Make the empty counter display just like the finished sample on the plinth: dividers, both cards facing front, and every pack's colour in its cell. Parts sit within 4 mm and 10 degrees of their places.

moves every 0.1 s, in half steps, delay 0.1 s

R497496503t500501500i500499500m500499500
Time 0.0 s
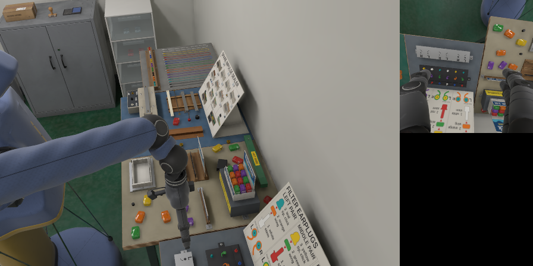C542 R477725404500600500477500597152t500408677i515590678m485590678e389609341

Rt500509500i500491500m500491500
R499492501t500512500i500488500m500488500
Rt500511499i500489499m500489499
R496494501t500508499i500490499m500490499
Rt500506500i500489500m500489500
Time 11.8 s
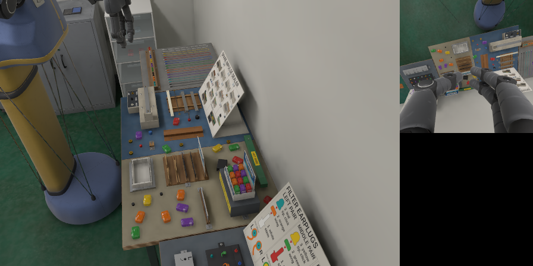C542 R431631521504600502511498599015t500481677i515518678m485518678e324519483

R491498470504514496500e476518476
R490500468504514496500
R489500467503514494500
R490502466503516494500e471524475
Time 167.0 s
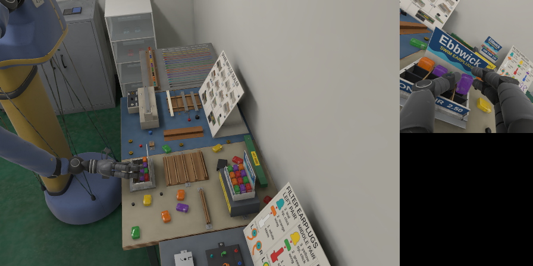C542 R424774500597523508519449416022t500477676i515520677m485524678e313659451

R495504491523498495500
R494508487527498494500
R494510487527498494500e509526510
R495508488522500494500
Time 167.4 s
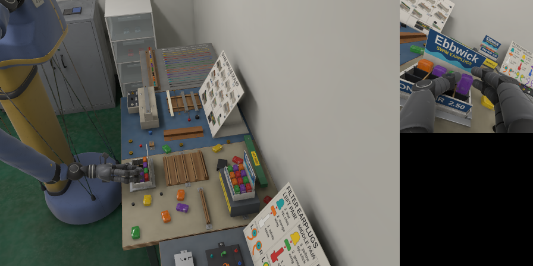C542 R423776498598518513519463409021t500478676i515519677m485524678e313661452

R497502494513500496500
R497500500506500497500
Rt500503499i500501500
hold
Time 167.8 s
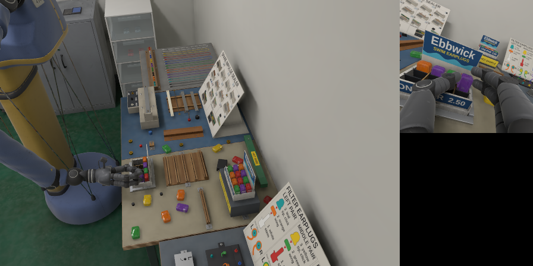C542 R423778497598514515518471406021t500478676i515519677m485524678e314664453

R497496500
Rm500494499
Rt500504499
Rt500502499m500497499
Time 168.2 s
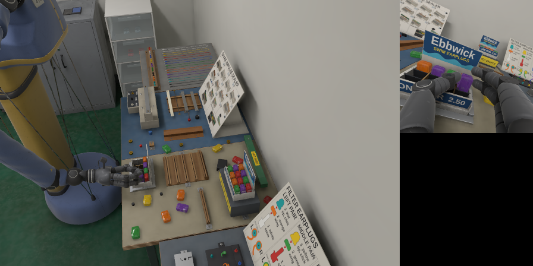C542 R423777496598514515518471406022t500477676i515520677m485524678e314665453

Rt500499500m500500499
Rt500498500i500502500m500502500
Rt500497500i500503500m500503500
Rt500496500i500505500m500504500
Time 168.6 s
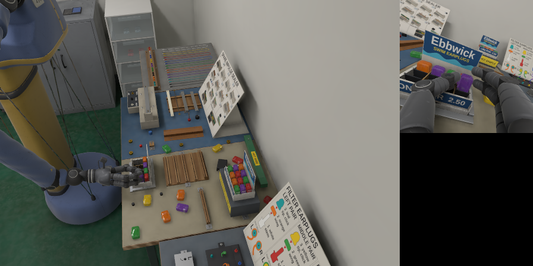C542 R423777496598514514518471406025t500476677i515521677m485526678e314665453

Rt500494500i500506500m500504500
Rt500495500i500505501m500501500
Rt500496500i500504501
R499494501t500497500
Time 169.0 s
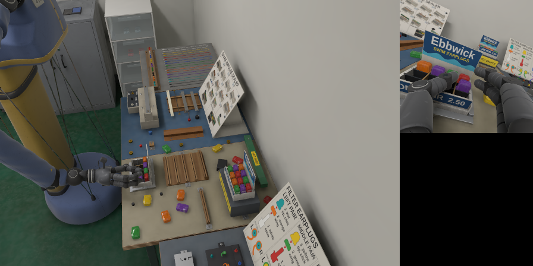C542 R423777496598514514518471406035t500470677i515527677m485529678e314664453

R497492503
R494484503499500501500t500499500
R494472503497498506500t500501500
R501454507492492512500t500502500
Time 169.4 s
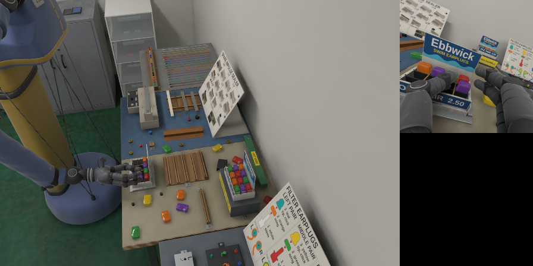C542 R423775496598515514518470406038t500468677i515528678m485528678e313663452

R511432512484486520500
R523422517479482527500
R534422520477480532500
R544426525476478533500
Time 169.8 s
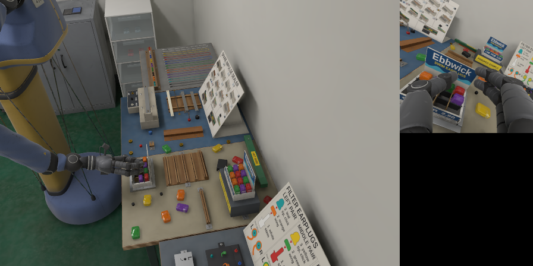C542 R426762499592533521533463413036t500470677i515528678m485528678e309642446

R554438526475476531500
R564448528473474530500
R572458529470474530500
R584470529468472530500
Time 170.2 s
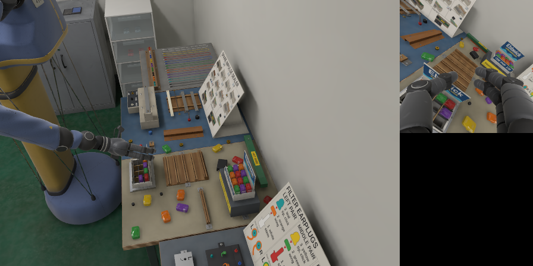C542 R439751505579556526555456429036t500470677i515528678m485528678e304625443

R592482532466470528500
R600494533463468525500
R603502536461464525500e626552528
R603510536458462522500
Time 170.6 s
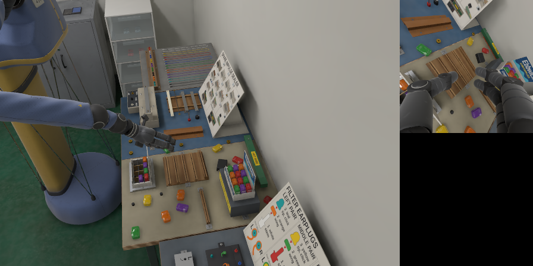C542 R456749511563573526574453452036t500470677i515528678m485528678e317632445

R609516536457456521500
R606524536460456518500
R596528531461456517500
R591530531463452515500e649522580
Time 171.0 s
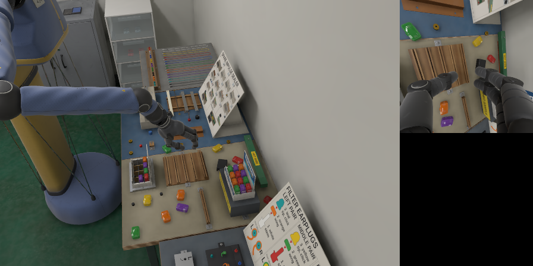C542 R481756518542589517590457497036t500470677i515528678m485528678e348642455

R589532529464448514500e646514589
R591534528465446513500e641512598
R588536528467444511500e634508605
R582536525470442511500
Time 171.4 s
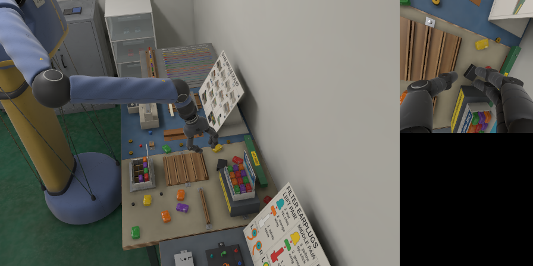C542 R501764523528596508586471543036t500470677i515528678m485528678e378645473

R578536523471440513500
R575532523475442512500e605520626
R571532524478444509500e593526629
R564532520481448509500
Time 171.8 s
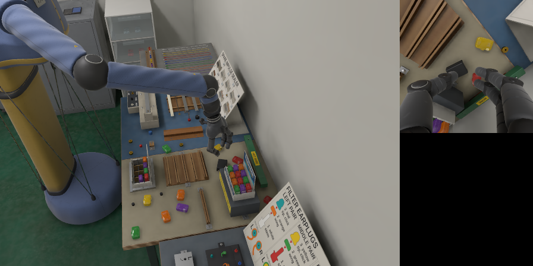C542 R516771527518598501563488576036t500470677i515528678m485528678e403647497

R561528520484456506500
R547520516489468502500
R529510511493482501500
R514500503
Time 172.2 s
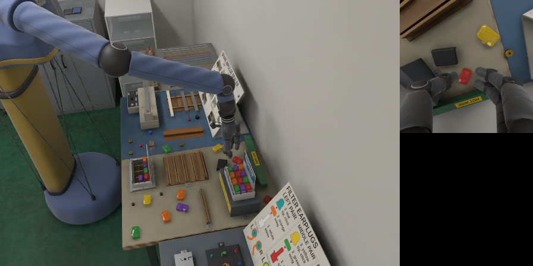C542 R529779530512599496534500594036t500470677i515528678m485528678e418649522

hold
hold
hold
hold
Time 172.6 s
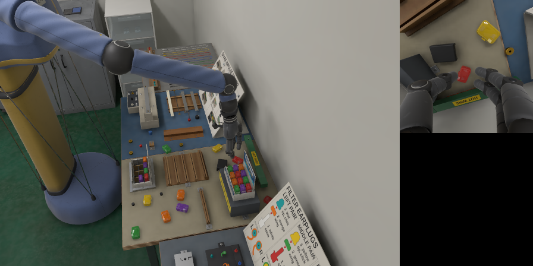C542 R531779531512599495533501595036t500470677i515528678m485528678e420650526

R498498504
hold
Re500522521
R494496503e498532518
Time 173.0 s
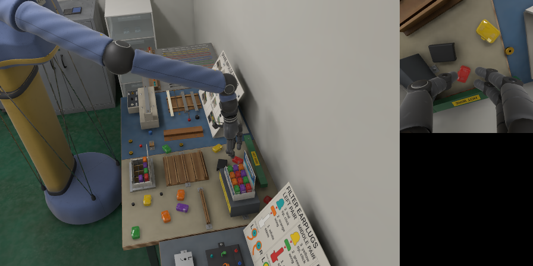C542 R531779531512599495533501595036t500470677i515528678m485528678e420650527

Re498536521
R494498503e499536523
Re499534525
R496498504e499532525
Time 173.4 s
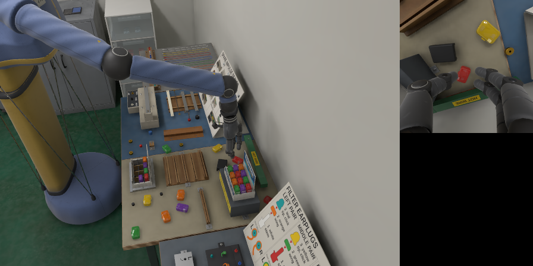C542 R531779531512599495533501594036t500470677i515528678m485528678e418656526

Re499532525
Re500530524
R496498504e500528524
Re500526524
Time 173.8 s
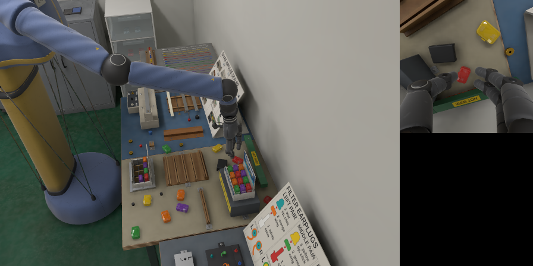C542 R531779531512599495533501594036t500470677i515528678m485528678e416662527

Re499528525
R496496504e499524523
Re499522523
Re498522521
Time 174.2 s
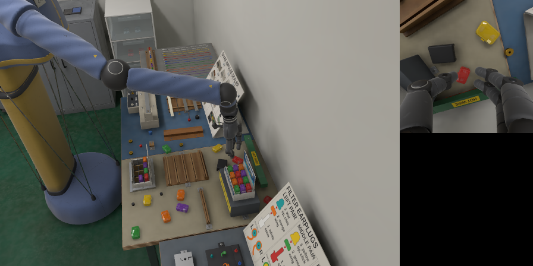C542 R531779531512599495533501594036t500470677i515528678m485528678e414669528

R496498504e498524521
Re498524521
R497496506499498499500e496526520
Re495526518
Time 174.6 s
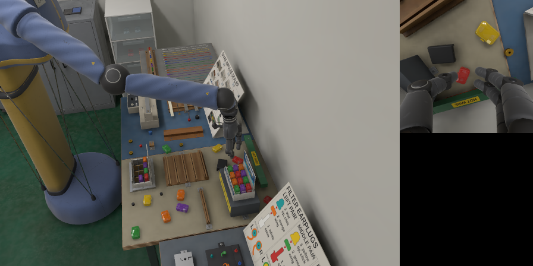C542 R531779531512599495533501594036t500470677i515528678m485528678e411675530

R497496503e496524520
Re498522521
R497496506e495524521
Re493528522
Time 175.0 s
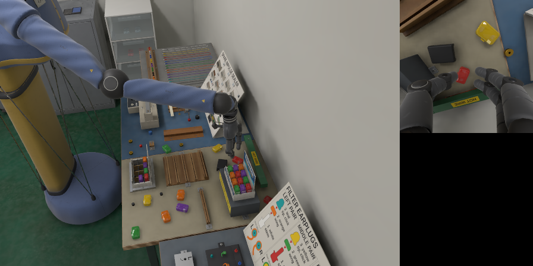C542 R531779531512599495532501595036t500470677i515528678m485528678e409682532

Re493528522
Re493528522
R498496504e492528524
Re489528524
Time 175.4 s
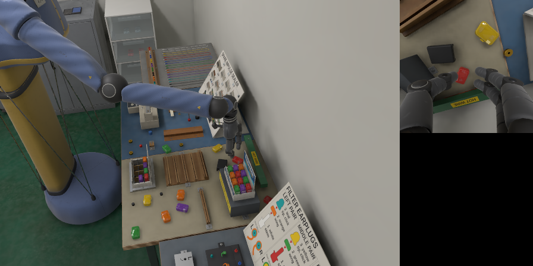C542 R531779531512599495532501595036t500470677i515528678m485528678e406689536

R497496506e489526524
Re489526524
Re489526524
Re489526524
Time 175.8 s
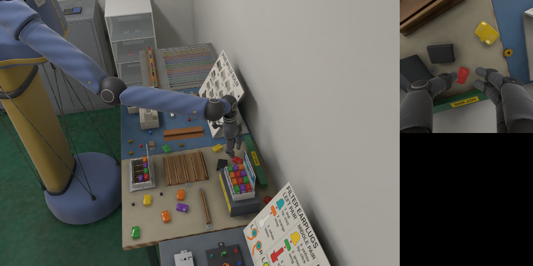C542 R531779531512599495532501595036t500470677i515528678m485528678e402697541

Re491522522
Re492520521
Re495514515
hold
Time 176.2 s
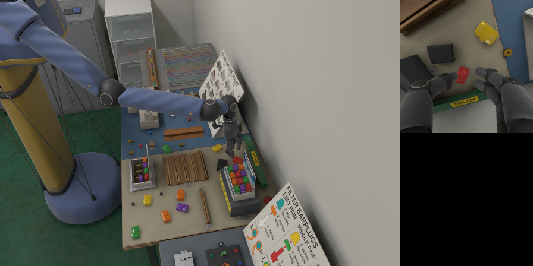C542 R531779531512599495533501595036t500470677i515528678m485528678e399704547

hold
hold
hold
R499498501
R497502500
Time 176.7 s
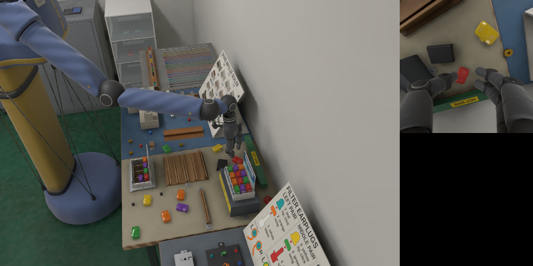C542 R531779531512599494533501595036t500470677i515528678m485528678e398705548

R497508497
R496516496
R496522496
R496524498
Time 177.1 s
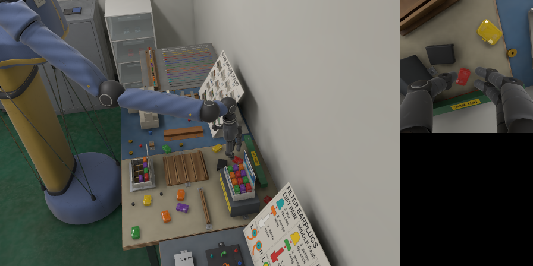C542 R531782530512599494533502594036t500470677i515528678m485528678e398705547

R497520500
R497514500
R496508501
hold
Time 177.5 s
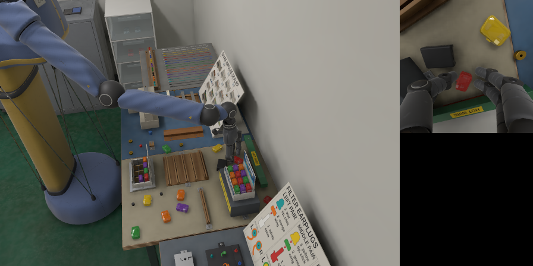C542 R531788529512599494533502595036t500470677i515528678m485528678e398704546

R497498503
hold
hold
Rt500504500i500496500m500496500
Rt500505500m500495500
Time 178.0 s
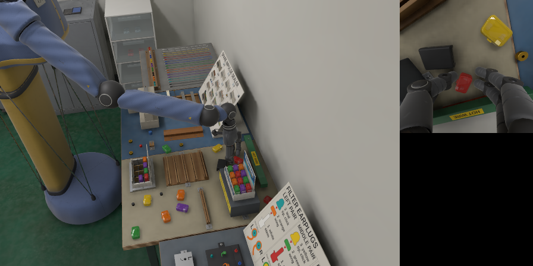C542 R531788529512599494533501595035t500470677i515528678m485528678e398704546

Rt500505500i500496500m500495500
Rt500504500i500496500m500496500
Rt500505498i500496499m500496499
Rt500512496i500492498m500491497
